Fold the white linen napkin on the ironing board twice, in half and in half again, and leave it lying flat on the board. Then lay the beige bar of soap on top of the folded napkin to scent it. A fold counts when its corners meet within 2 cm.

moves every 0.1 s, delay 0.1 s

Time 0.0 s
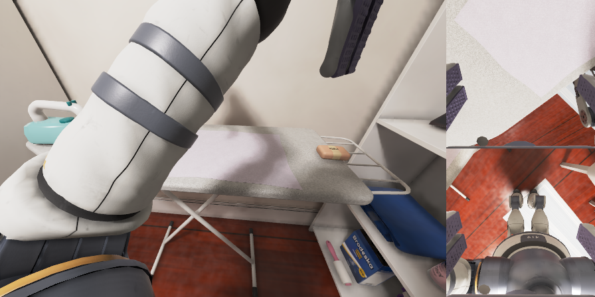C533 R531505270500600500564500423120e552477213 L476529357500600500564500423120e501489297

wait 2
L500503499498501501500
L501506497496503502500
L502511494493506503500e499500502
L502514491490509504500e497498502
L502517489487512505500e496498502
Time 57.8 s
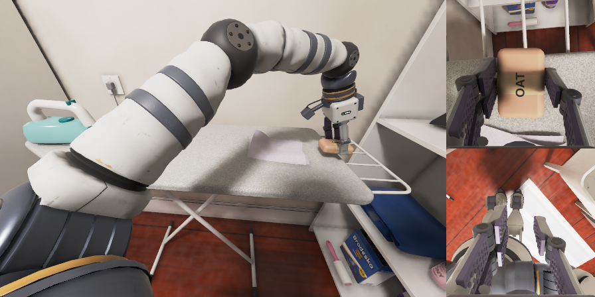C533 R556510239499600501564501423030e575482181 L582557343540592500485507401054e498502314

L471485501e469482509
L458487506
L450489510499502501500
L448492513
L451496516499502501500
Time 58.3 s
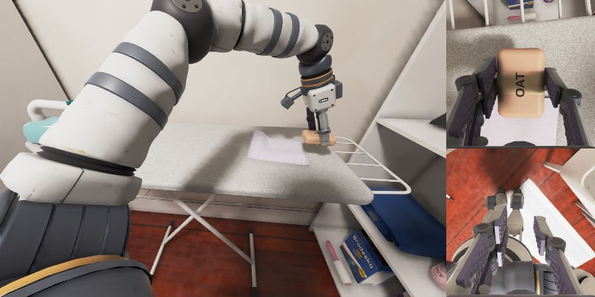C533 R556510239499600501564501423030e575483181 L563551346540592500483507402054e478494319

L455500518
L458504521500502501500
L460508523
L463510523500502501500
L475508516
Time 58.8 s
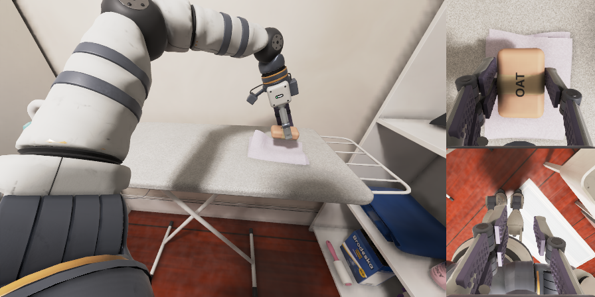C533 R556510239499600501564501423030e575482181 L542553356540592498480507402054e461495324

L489503507
hold
hold
hold
L496507502
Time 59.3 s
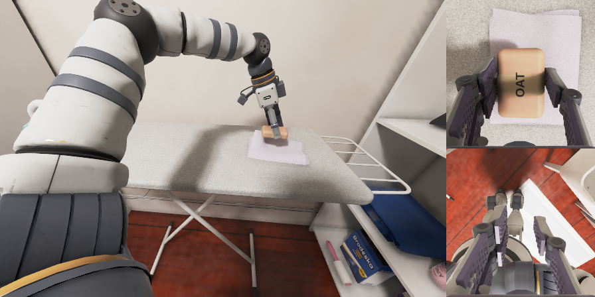C533 R556510239499600501564501423030e575482181 L540554358539592498480507402054e459496325

L493514503
L492518503
L493515502
L496510501
hold
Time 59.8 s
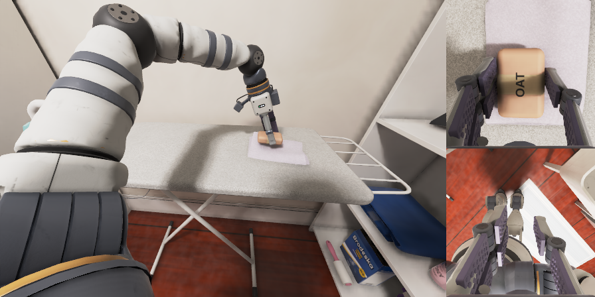C533 R556510239499600501564501423030e575482181 L537561359540592498480507402054e456498326

hold
L500499500
hold
L499500500
L498503500
L497505500
L497505500
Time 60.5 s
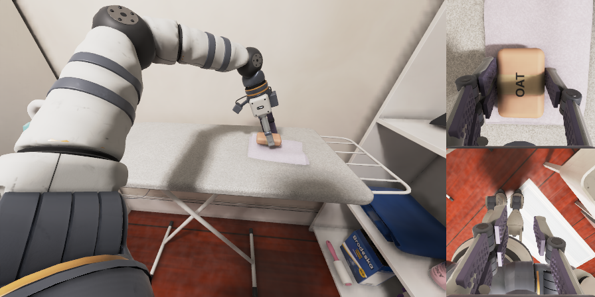C533 R556510239499600501564501423030e575482181 L536562359539592498480507402054e456498326

L497505500
L498504500
L498504500
L499504500
L499505500
